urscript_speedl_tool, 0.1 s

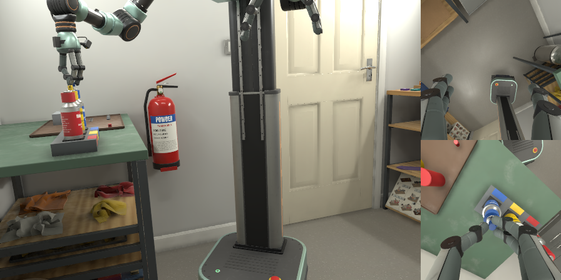R -445 1 1113, -2 100 -2, 83 0 -56, 5, tips 0 -12 146, 12 9 147, -12 11 147. L 147 -75 731, 0 100 0, -93 0 36, 126, tips 0 75 145, 12 -74 147, -12 -74 147. Base. Camera 1058, -1 20 98, 100 6 0

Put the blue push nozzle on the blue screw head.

speedl(in_tool([0.001, 0.001, 0.007, 0.01, -0.05, 0.00]), a=5) # right
rq_move(253) # right
set_thumb([0.000, 0.000, 0.000]) # right
set_index([0.000, 0.000, 0.000]) # right
set_middle([0.000, 0.000, 0.000]) # right
speedl(in_tool([0.000, 0.000, 0.000, 0.00, 0.00, 0.00]), a=5) # left
rq_move(0) # left
set_thumb([0.000, 0.000, 0.000]) # left
set_index([0.000, 0.000, 0.000]) # left
set_middle([0.000, 0.000, 0.000]) # left
set_base([0.000, 0.000, 0.00])
